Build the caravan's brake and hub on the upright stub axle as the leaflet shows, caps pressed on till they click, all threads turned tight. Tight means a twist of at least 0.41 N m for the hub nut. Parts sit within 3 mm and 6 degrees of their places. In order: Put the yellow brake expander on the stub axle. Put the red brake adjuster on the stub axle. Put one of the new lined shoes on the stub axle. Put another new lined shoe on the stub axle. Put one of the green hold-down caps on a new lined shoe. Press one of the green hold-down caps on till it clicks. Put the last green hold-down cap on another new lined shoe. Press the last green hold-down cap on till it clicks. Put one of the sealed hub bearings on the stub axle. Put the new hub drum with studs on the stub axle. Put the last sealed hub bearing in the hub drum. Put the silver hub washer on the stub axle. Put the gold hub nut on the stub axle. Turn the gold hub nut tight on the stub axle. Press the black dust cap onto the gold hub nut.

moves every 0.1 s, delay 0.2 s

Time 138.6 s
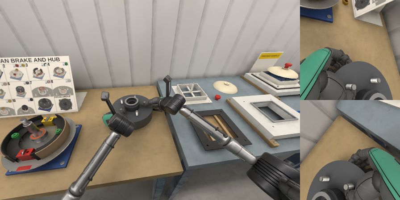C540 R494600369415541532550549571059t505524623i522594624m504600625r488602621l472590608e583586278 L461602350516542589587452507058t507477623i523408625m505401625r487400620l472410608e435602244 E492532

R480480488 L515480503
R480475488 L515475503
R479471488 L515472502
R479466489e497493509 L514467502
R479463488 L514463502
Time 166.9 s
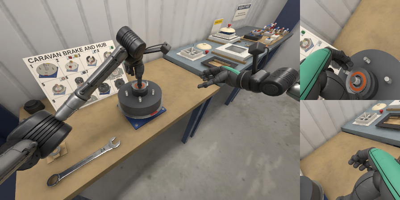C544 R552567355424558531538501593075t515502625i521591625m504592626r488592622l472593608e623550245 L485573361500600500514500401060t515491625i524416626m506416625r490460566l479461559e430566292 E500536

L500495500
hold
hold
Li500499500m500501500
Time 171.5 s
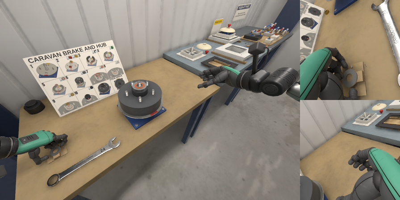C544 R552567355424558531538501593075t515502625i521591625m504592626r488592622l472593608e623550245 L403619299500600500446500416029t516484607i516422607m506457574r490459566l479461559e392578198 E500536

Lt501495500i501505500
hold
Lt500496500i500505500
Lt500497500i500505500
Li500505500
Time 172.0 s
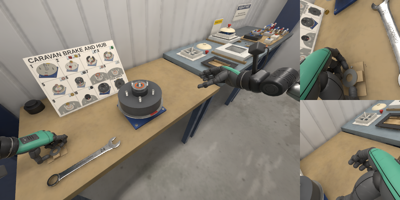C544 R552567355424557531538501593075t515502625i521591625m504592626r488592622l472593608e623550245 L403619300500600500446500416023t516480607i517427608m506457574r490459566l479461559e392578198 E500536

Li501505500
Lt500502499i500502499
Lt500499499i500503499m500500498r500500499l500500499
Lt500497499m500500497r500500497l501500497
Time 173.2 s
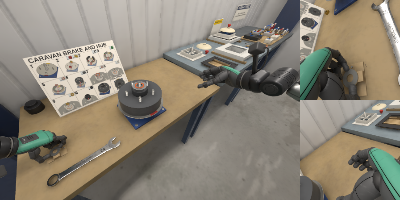C544 R552567355424557531538500593075t515502625i521591625m504592626r488592622l472593608e623550245 L403618300500600500446500416018t517477607i517432608m506456568r490459560l479460555e392578198 E500536

L516469512500496500500i500506498m500499499r500499498l500499499
L528472520499493500500t500496498i501507497m500499498l500499498
L535476526499491500500
L538479528500491500500t499496498m500500497r499499498l500499498
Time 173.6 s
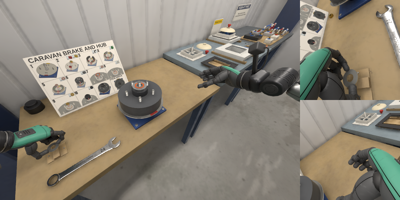C544 R552566355424558531538500593075t515502625i521591625m504592626r488592622l472593608e623550245 L408608303500600500450500414018t517476607i517431608m506456566r490458559l479459554e388576204 E500536

L539480529500491500500
L539480529500490499500
L538480528501490499500
L537481528501490500500e500497552
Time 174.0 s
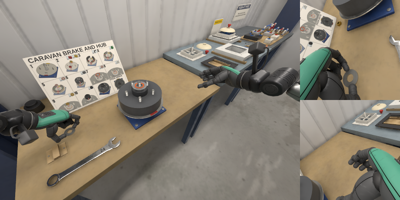C544 R552567355424558531538501593075t515502625i521591625m504592626r488592622l472593608e623550245 L421601313499600499460499408018t517476607i517431608m506456564r490457557l478458552e382573217 E500536

L537481528500491500500e514512555
L539480529500491499500e525519558
L539479529501491499500e531518557
L539479529501490500500
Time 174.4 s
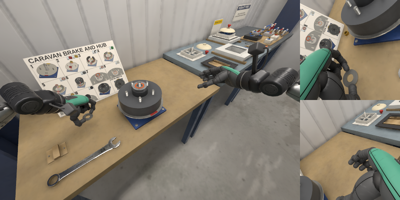C544 R552567356424558531538500593075t515502625i521591625m504592626r488592622l472593608e623550245 L437593326499600499474498404018t517476607i517431608m506456563r490457557l478458551e382571239 E500536

L540479529501490500500
L540479528500491500500
L539479528500491500500
L538480528501491500500
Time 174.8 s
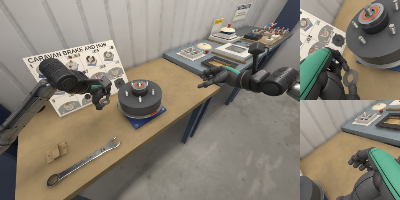C544 R552566355424558531538501593075t515502625i521591625m504592626r488592622l472593608e623550245 L456583340500600499490499401018t517476607i517431608m506456563r490457557l478458551e401576269 E500536

L538480528501491500500
L538480528501490500500
L537481527501490500500
L535485525500491500500
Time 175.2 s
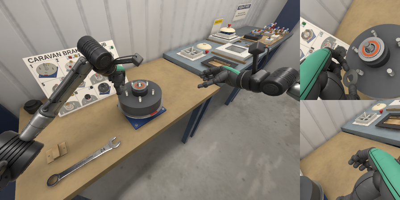C544 R552566355424558531538501593075t515502625i521591625m504592626r488592622l472593608e623550245 L470576350500600499502499400018t517476607i517431608m506456563r490457557l478458551e414573282 E500536

L524498518500494500500
L512511509
L503512503501499499500
L500505501
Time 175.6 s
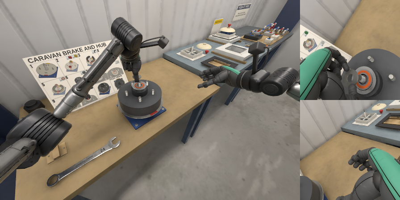C544 R552567355424557531538501593075t515502625i521591625m504592626r488592622l472593608e623550245 L484571361499600498514498401018t517476607i517431608m506456563r490457557l478458551e430565292 E500536

hold
hold
hold
L499502499502500499500
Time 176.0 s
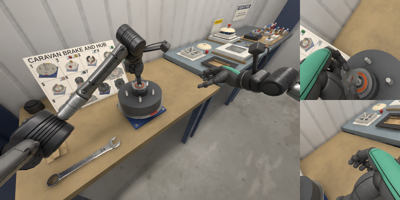C544 R552566355424558531538500593075t515502625i521591625m504592626r488592622l472593608e623550245 L485574362500600499515499401018t517476607i517431608m506456563r490457557l478458551e431567291 E500536

L499504498504500499500
L500505498504500499500
L500505499504500499500
L500505499
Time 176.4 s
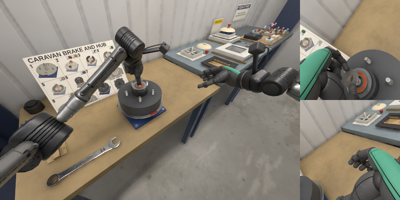C544 R552566355424557531538501593075t515502625i521591625m504592626r488592622l472593608e623550245 L485575362501600502515502401018t517476607i517431608m506456563r490457557l478458551e429568290 E500536

L500505500501500499500
L500505500
L499505500
L499504500
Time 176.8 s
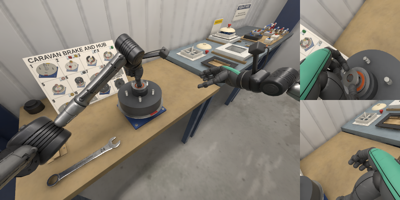C544 R552566355424557531538501593075t515502625i521591625m504592626r488592622l472593608e623550245 L485577361502600505515505401018t517476607i517431608m506456563r490457557l478458551e428570289 E500536

L500505500
L500505500
L500505500t498497499i501508497m500499499r500499499l500500499
L500505500
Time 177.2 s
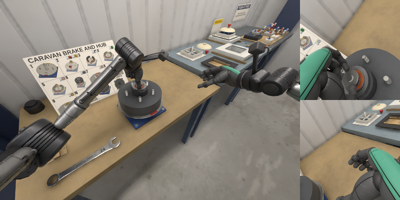C544 R552566355424557531538500593075t515502625i521591625m504592626r488592622l472593608e623550245 L485579361502600506515505401018t517476607i517431608m506456563r490457557l478458551e428572288 E500536

L500505500
L500503500
hold
hold
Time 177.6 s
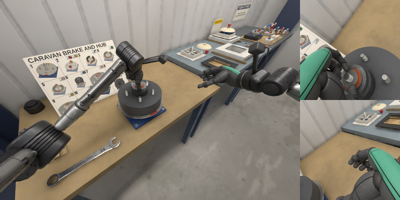C544 R552566355424557531538501593075t515502625i521591625m504592626r488592622l472593608e623550245 L485581361503600505515505401019t516477607i517432608m506455562r490456556l478458551e427573287 E500536

Lt500497499i501505498
Lt500499500i500502500
Lt500501500i500499500
Lt500502500i500498500
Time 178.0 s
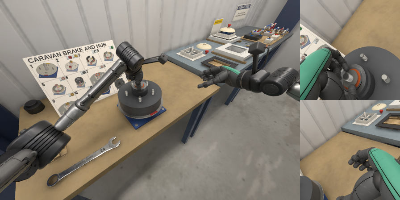C544 R552566355424557531538501593075t515502625i521591625m504592626r488592622l472593608e623550245 L485581361503600505515505401019t516477607i517432608m506455562r490456556l478458551e427573287 E500536

Lt500503500i500498500
Lt499503500i499497500
Lt498507501i499493500m500501502r500501502l500501501
Lt498509501i499493499m500501506r500502503l501502504
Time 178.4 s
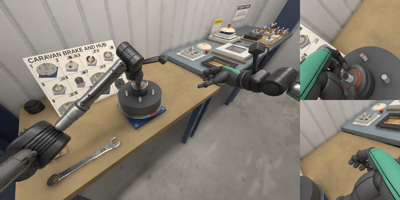C544 R552566355424557531538501593075t515502625i521591625m504592626r488592622l472593608e623550245 L485582361503600505515505401021t516478607i517430608m506455562r490456556l478458551e427573287 E500536

L500500499t498510501m500500507r500502507l501503504
Lt500507501m500500506r500501504l501501505
Lm500500505r500500504
Lt501504500m500501505r500500502l500500502
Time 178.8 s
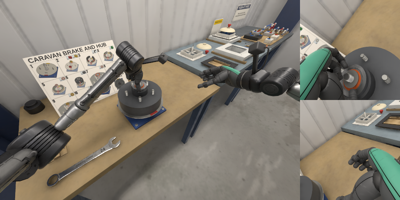C544 R552566355424557531538500593075t515502625i521591625m504592626r488592622l472593608e623550245 L485581362503600505515505401031t514485608i516423608m506455568r490459561l478461554e427572287 E500536

Lr500500502l500500502
L500503499t502502500r500500502
Ll501500502
L500500499r500501501
L500489499r500501501
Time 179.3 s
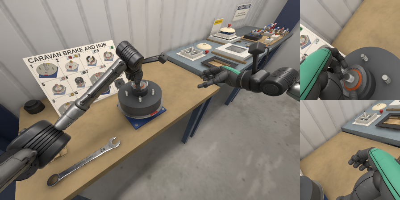C544 R552566355424557531538500593075t515502625i521591625m504592626r488592622l472593608e623550245 L485581362503600505515505401032t515487608i516422607m506456574r490459565l478461558e427572288 E500536

L500478498t501501500
L500473498t500497499e501486508
L499477498t500496499
L499487499
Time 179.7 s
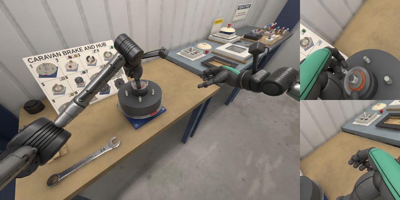C544 R552566355424557531538501593075t515502625i521591625m504592626r488592622l472593608e623550245 L485575361503600505515505401034t516488608i516422607m506456574r490460566l479461559e428571288 E500536

hold
L500499500
hold
L500499500i500500501
Lt500502504i499496506
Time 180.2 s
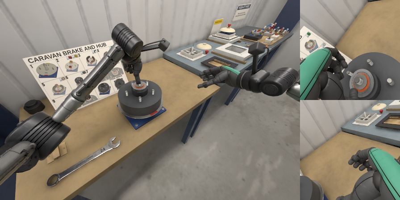C544 R552567355424558531538501593075t515502625i521591625m504592626r488592622l472593608e623550245 L484571361503600505515505401030t516484607i516422607m506456574r490460566l479461559e428567290 E500536

Lt503509513i498487515
Lt500519516i499478515
Lt497524511i501481509
Lt498517503
Lt499509499i501495499
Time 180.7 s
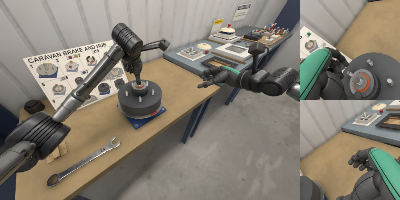C544 R552567355424557531538501593075t515502625i521591625m504592626r488592622l472593608e623550245 L485571361503600505515505401047t518494620i514407623m506456574r490460566l479461559e428567290 E500536

hold
hold
hold
hold
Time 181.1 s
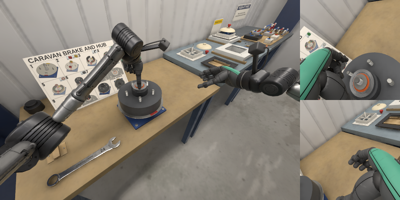C544 R552567355424557531538501593075t515502625i521591625m504592626r488592622l472593608e623550245 L485571361502600505515505401070t515512623i515397625m506456574r490460566l479461559e428567291 E500536

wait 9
L483495508500504500500t500490502i500504501
L466490516500508501500t500485502i500509501
L455487520499511501500t500484501i500511500
L453488522499512501500t500488500
L453493525499513500500t500489500i500503498
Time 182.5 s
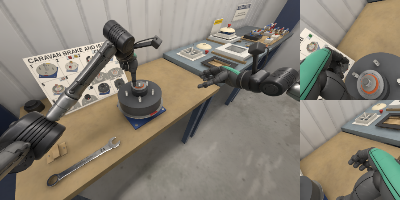C544 R552567355424557531538501593075t515502625i521591625m504592626r488592622l472593608e623550245 L478569364502600505509505401059t515504624i515404627m506456574r490460566l479461559e424566290 E500536

L457502526499513501500i500506499
L469520526499513501500t500494500i500511500
L482536525500512501500i500511500
L494547522500511501500t500498500i500505500
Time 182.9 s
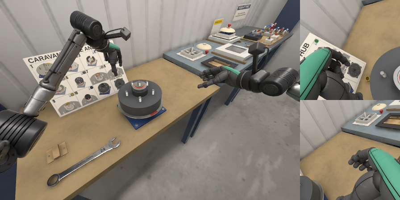C544 R552567355424557531538500593075t515502625i521591625m504592626r488592622l472593608e623550245 L457567376501600502488502401038t516488625i515414625m506456574r490460566l479461559e414562288 E500536

L502551519500510501500t500498500i500503500
L505552518500509501500t500501500
L505550518500509501500t500496499i500507499m500500499r500500499l500500499
L505544515500508500500t499500500i500501500m501500500r500500501l500500501
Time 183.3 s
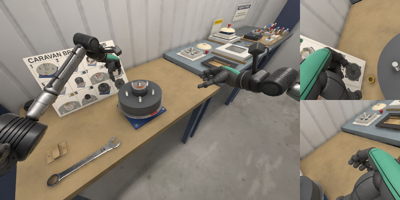C544 R552567355424558531538501593075t515502625i521591625m504592626r488592622l472593608e623550245 L454587385501600501472501404031t515485625i515422625m506456574r490460566l479461559e417566288 E500536

L504534511500506500500t500495500i500504500m500500499r500500499l500500499
L503520506t499500500i500497500m500500501r500500501l500500501
hold
Lt500501500
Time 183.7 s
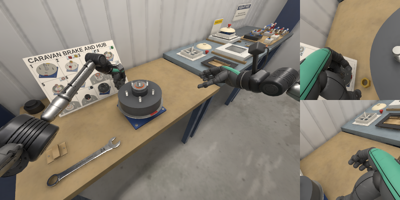C544 R552567355424558531538501593075t515502625i521591625m504592626r488592622l472593608e623550245 L455603390500600500463500407028t515484624i515425625m507456574r490460566l479461559e422567289 E500536

hold
L500502499t500497500i499502500
L501514499t500495500i499504500
L501527498t500495500
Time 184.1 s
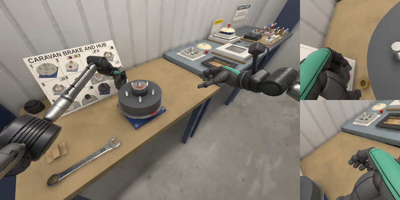C544 R552567355424557531538500593075t515502625i521591625m504592626r488592622l472593608e623550245 L456604391500600500462500407029t515483624i515423625m506456575r490460566l478461560e423567289 E500536

L501530498500501501500t500496500i500504500
L500525498l501500499
L500514499500500500500t500493499i501508499m500500498r500500498l501500498
Lt500499500i501500500m500500499r500500499l501500500
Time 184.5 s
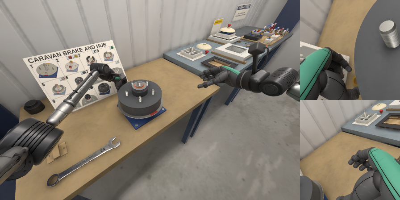C544 R552567355424558531538501593075t515502625i521591625m504592626r488592622l472593608e623550245 L456615390499600500462500408021t515478624i515427625m506456574r490460566l478461560e424571287 E500536

Lt501494499i501506499m500500499r500500499l500500499
Lt500500501i499500501m500500501r500500501l500500501
Lt500497501i499502501
Lt500497501i500502501
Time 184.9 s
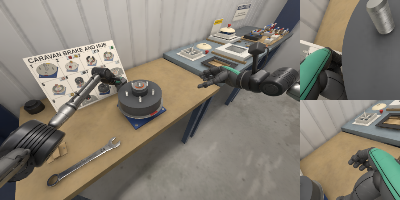C544 R552567355424557531538501593075t515502625i521591625m504592626r488592622l472593608e623550245 L456617390500600500462500408016t515474624i516431625m506457573r490460565l479461559e424571287 E500536

Lt500495500i500505500
Lt500494500i500506500
Lt500498499i500502499
Lt500492497i501508497m500500499r500500499l500500499
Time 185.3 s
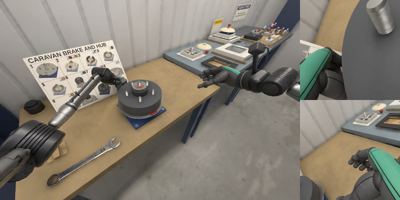C544 R552567355424558531538501593075t515502625i521591625m504592626r488592622l472593608e623550245 L456617390500600500462500408011t515471625i515434626m506457574r490460566l479461560e424571287 E500536

L500500500t501485495i502514495m500500497r500500497l500500497
Lt502482494i503517495l501500497
Lm500500497r500500497
Lm500500497r500500497l501499498
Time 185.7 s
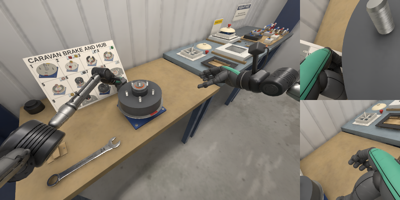C544 R552567355424558531538501593075t515502625i521591625m504592626r488592622l472593608e623550245 L456617390500600500462500408009t515469624i515435625m506456573r490460565l479461558e424571287 E500536

Lm500500497l501500498
Lm500500497r500500497l500500498
L500497500m500500497l500500498
L500485500m500500497r500499497l500500498
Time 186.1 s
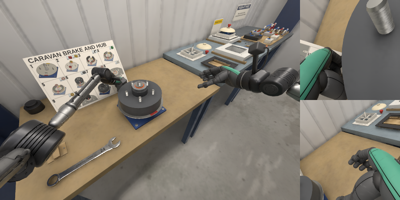C544 R552567355424557531538501593075t515502625i521591625m504592626r488592622l472593608e623550245 L456617390500600500462500408008t515469624i516435625m507456569r490460561l479460555e424571287 E500536

L499470499500498500500
L497458497500493500500m500500497r500499498l500499498e489489502
L496451495500488500500e488488503
L499448492500485500500m500499498r500499498
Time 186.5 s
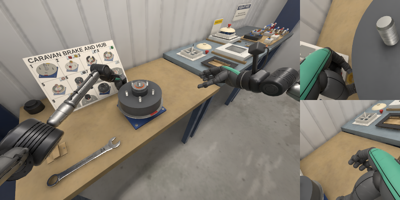C544 R552567355424557531538501593075t515502625i521591625m504592626r488592622l472593608e623550245 L456609390500600500464500407008t515469624i516435625m507456565r490459558l479460553e422569288 E500536

L503451488499484500500
L514455482499485500500r499499499l500499499
L524462476499487500500
L531468472499489500500
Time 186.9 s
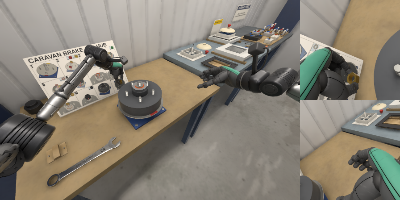C544 R552567355424557531538501593075t515502625i521591625m504592626r488592622l472593608e623550245 L456588386500600500485500401008t515469624i516435625m507455563r490458556l478459551e419565289 E500536

L535472470499490500500
L537474469499491500500
L537475470499492500500
L536477470499492500500
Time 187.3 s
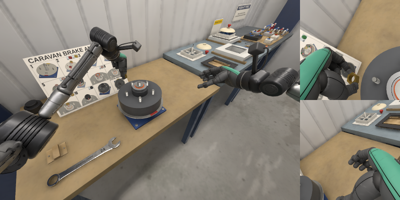C544 R552567355424557531538501593075t515502625i521591625m504592626r488592622l472593608e623550245 L467576376500600500500500400008t515469624i516435625m507455563r490458556l478458551e422565290 E500536

L533481472499493500500
L523495481499495500500
L513509490
L505511496
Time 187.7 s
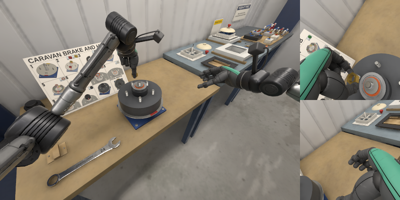C544 R552567355424557531538501593075t515502625i521591625m504592626r488592622l472593608e623550245 L482566364500600500512500401008t515469624i516435625m507455563r490458556l478458551e430564293 E500536

L501505499500500500500
L500500500
hold
hold
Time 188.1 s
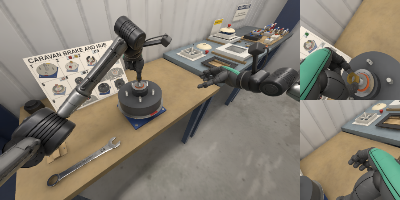C544 R552567355424558531538501593075t515502625i521591625m504592626r488592622l472593608e623550245 L485569361500600500515499401008t515469624i516435625m507455563r490458556l478458551e432565292 E500536

hold
L500501500t503484495r500499500
L500503499501500501500
L501504499502500502500
L501505499502500502500
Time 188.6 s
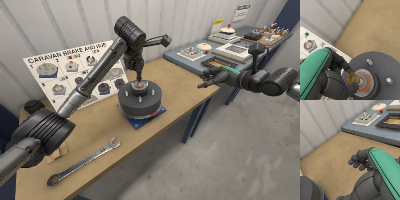C544 R552567355424558531538501593075t515502625i521591625m504592626r488592622l472593608e623550245 L485569361500600499515499401008t515469624i516435625m507455563r490458556l478458551e432566292 E500536

L501506499
L500506499500500501500
L499505500
L500504500
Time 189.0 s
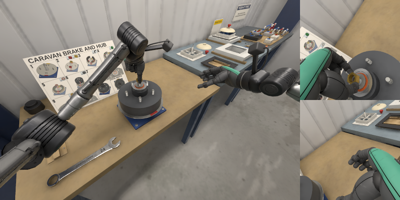C544 R552567355424557531538501593075t515502625i521591625m504592626r488592622l472593608e623550245 L486572361498600502515502401008t516469624i516435625m507455563r490457556l478458551e431567292 E500536

L500505500
L500505500
L500505499
L500504499
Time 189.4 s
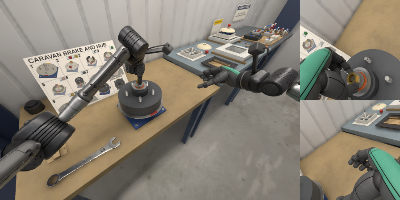C544 R552567355424558531538501593075t515502625i521591625m504592626r488592622l472593608e623550245 L485574361497600502515502401008t516469624i516435625m507455563r490457556l478458551e431568291 E500536

L501505499e497500500
L500499500
L500499500e502501500
hold
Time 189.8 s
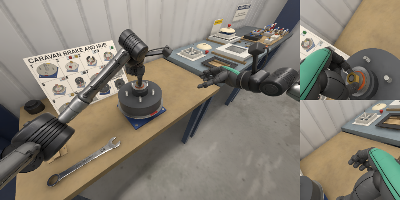C544 R552567355424558531538500593075t515502625i521591625m504592626r488592622l472593608e623550245 L485575361497600502515503401008t516468624i516435625m507455563r490457556l478458551e430568291 E500536

hold
hold
hold
Lt501488497i501513496
